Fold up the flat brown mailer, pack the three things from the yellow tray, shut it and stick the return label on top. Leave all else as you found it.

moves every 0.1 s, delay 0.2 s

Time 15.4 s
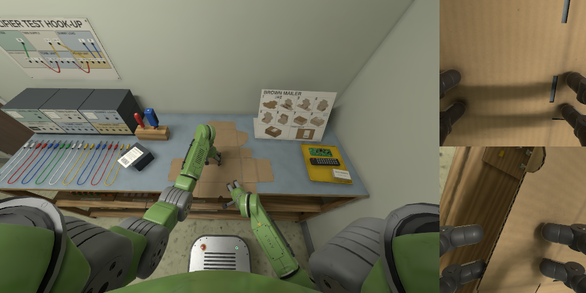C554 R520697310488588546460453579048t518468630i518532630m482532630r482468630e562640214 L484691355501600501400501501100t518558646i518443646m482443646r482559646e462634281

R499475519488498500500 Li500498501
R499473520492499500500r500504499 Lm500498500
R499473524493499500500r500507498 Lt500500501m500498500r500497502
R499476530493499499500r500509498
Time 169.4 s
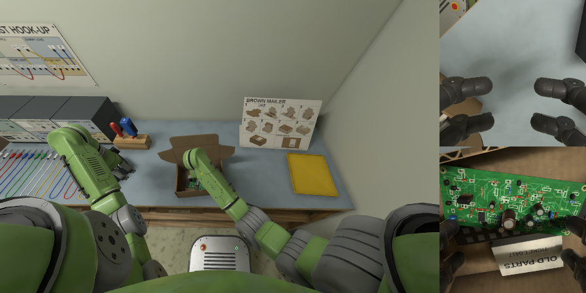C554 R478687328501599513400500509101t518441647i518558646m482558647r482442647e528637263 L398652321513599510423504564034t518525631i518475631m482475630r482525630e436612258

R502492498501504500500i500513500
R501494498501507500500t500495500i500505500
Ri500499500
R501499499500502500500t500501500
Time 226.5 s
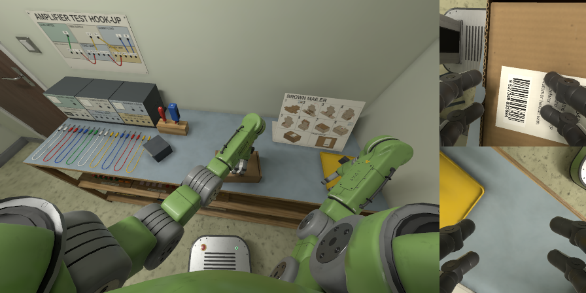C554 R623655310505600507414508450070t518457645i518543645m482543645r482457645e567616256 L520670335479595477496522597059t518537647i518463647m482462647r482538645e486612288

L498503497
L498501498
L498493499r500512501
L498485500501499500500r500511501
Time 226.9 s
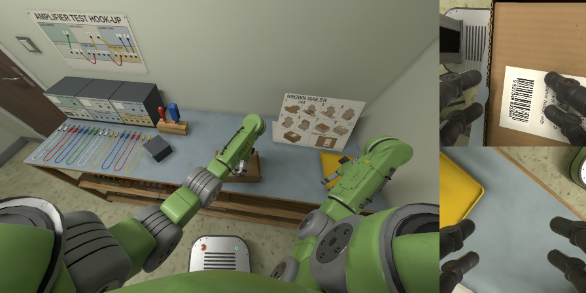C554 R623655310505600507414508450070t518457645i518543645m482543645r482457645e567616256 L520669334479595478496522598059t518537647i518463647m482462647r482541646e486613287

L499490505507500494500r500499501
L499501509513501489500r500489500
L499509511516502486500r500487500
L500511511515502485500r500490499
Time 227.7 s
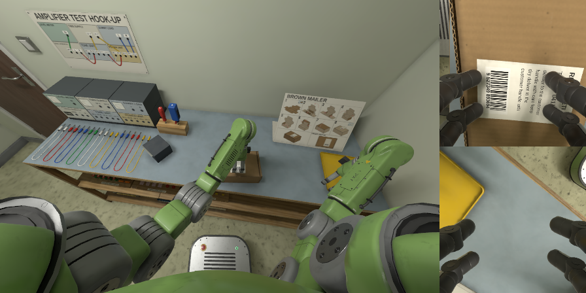C554 R623654310505600507414508450070t518457645i518543645m482543645r482457645e567616255 L521671340499600500500500600059t518538647i518462647m482462647r482539647e478626279

L499499498t500501500
L498494500
L498491510
L499491518
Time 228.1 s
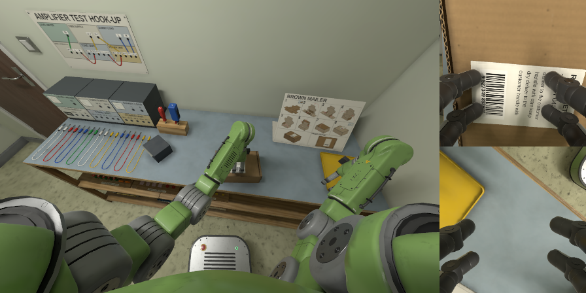C554 R623655310505600507414508450070t518457645i518543645m482543645r482457645e567616255 L521673340500600501500499600060t518537647i518462647m482462647r482539646e477627278

L499501514
L499510505
L499511499
L499505498
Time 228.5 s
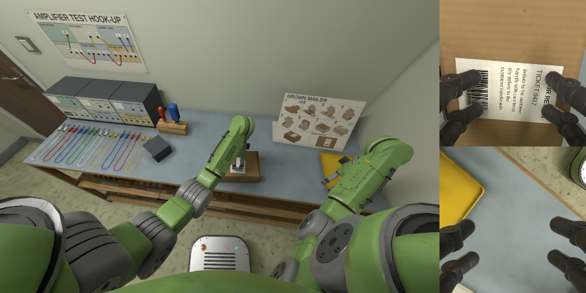C554 R623655309505600506414508450070t518457645i518543645m482543645r482457645e567616255 L521671345500600501500499600060t518538647i518462647m482462647r482538646e479624282

L499500497
L500494498
L507491499
L514492500
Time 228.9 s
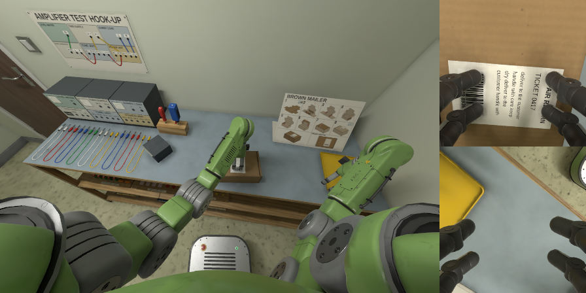C554 R623654310505600507414508450070t518457645i518543645m482543645r482457645e567616255 L521672346500600501500499600060t518538647i518462647m482462647r482539646e479625283

L512502498
L505510498
L499510498
L498505499
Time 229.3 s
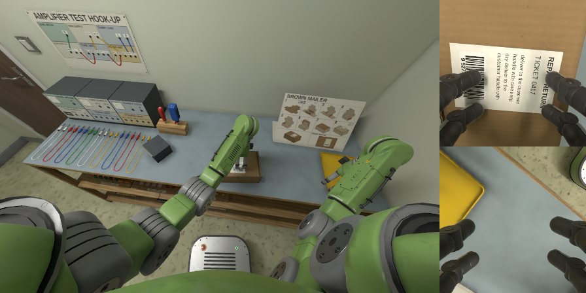C554 R623655309505600506414508450070t518457645i518543645m482543645r482457645e567616255 L525671345500600501500499600060t518538647i518462647m482462647r482538646e481623283

L498500498
L498494497
L498491488
L499492480
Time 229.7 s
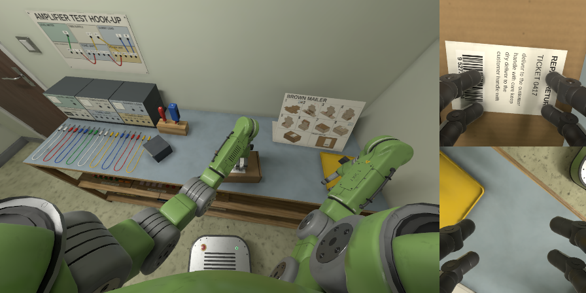C554 R623655310505600507414508450070t518457645i518543645m482543645r482457645e567616255 L526672346500600501500499600060t518538647i518462647m482462647r482538646e481624284

L499502483
L499509492
L499511498
L499506500
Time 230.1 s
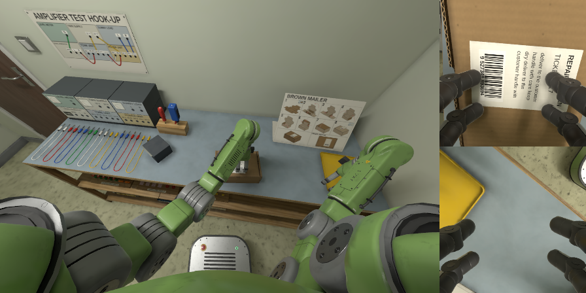C554 R623655309505600506414507450070t518457645i518543645m482543645r482457645e566616254 L525670340500600501500499600060t518538647i518462647m482462647r482538646e480625279

L499499499
L498491499500499500500
L495475497501495500500
L490462494503491500500
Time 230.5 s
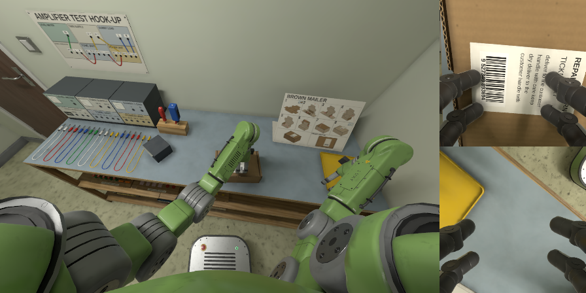C554 R623655310505600507414508450070t518457645i518543645m482543645r482457645e567616256 L526673340500600501500499600060t518538647i518462647m482462647r482537646e480626280

L478463486504489500500
L466473480503488500500
L459482477503487499500
L457487476503487499500
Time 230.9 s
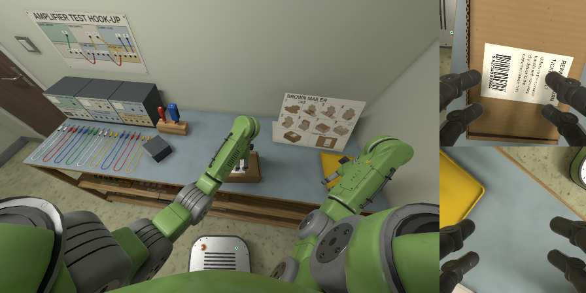C554 R623655309505600506414507450070t518457645i518543645m482543645r482457645e566616255 L521661337500600505490495599060t518538647i518462647m482462647r482538646e477624276

L456490476503488500500
L457490476503488500500
L457490476503488500500
L457490476503488499500
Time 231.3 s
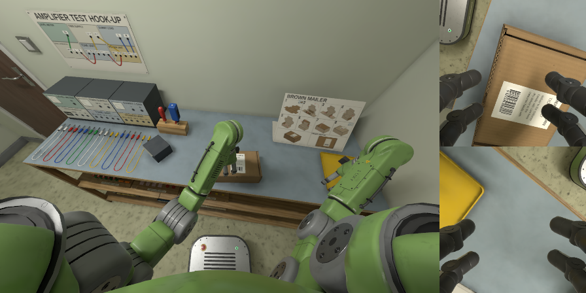C554 R624655310505600506414507450070t518457645i518543645m482543645r482457645e567616255 L505655329501599511472490596060t518538647i518462647m482462647r482538646e466626264

L456490476503488499500
L459491477502488499500
L473494485501492500500
L488498494
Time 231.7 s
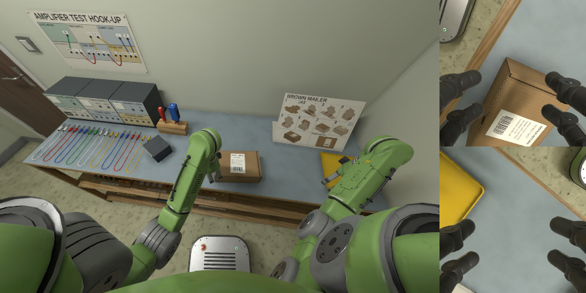C554 R624655310505600506414507450070t518457645i518543645m482543645r482457645e567616255 L488650319501599516456486589060t518538647i518462647m482462647r482538646e455627250

hold
hold
L500500499
Le495483490
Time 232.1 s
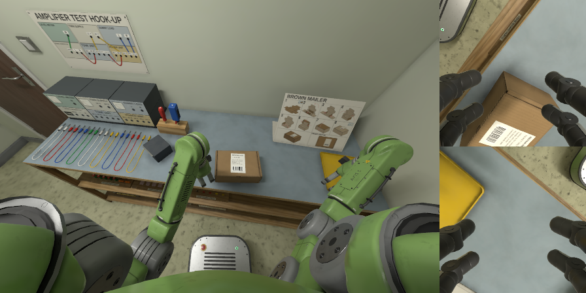C554 R624654310505600506414508450070t518457645i518543645m482543645r482457645e567616256 L481649316500598517450485585060t518538647i518462647m482462647r482538646e453626245

hold
hold
hold
hold
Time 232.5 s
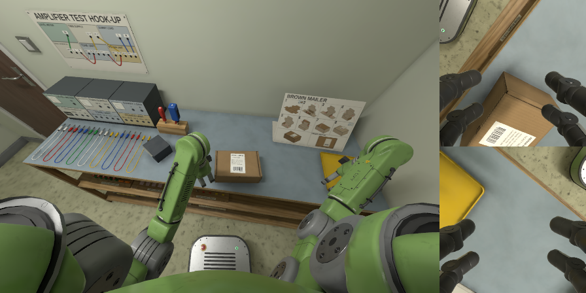C554 R624655310505600506414508450070t518457645i518543645m482543645r482457645e567616255 L481649316500599517450485585060t518538647i518462647m482462647r482538646e452626245

hold
hold
hold
hold
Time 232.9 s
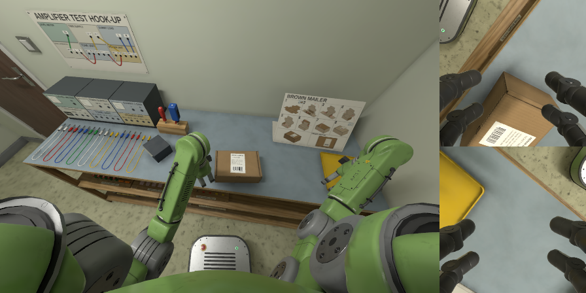C554 R624655310505600506414508450070t518457645i518543645m482543645r482457645e567616255 L481649316500599517450485585060t518538647i518462647m482462647r482538646e452626245

hold
hold
hold
hold
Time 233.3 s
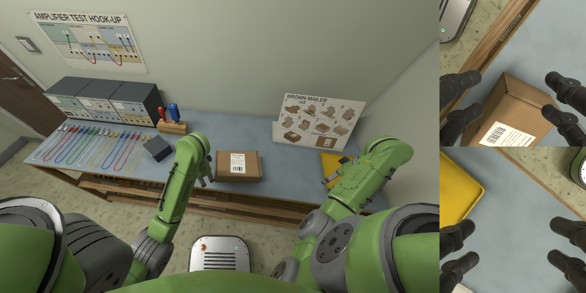C554 R624655310505600506414508450070t518457645i518543645m482543645r482457645e567616255 L481649316500599517450485585060t518538647i518462647m482462647r482538646e452626245

hold
hold
hold
hold
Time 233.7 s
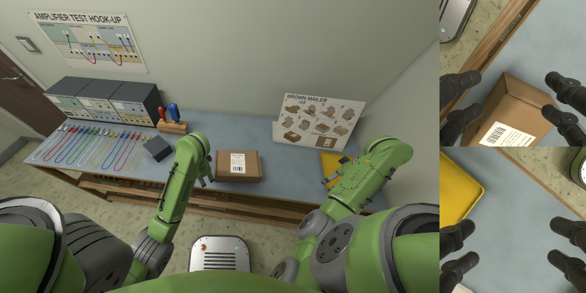C554 R624655310505600506414508450070t518457645i518543645m482543645r482457645e567616255 L481649316500599517450485585060t518538647i518462647m482462647r482538646e452626245

done
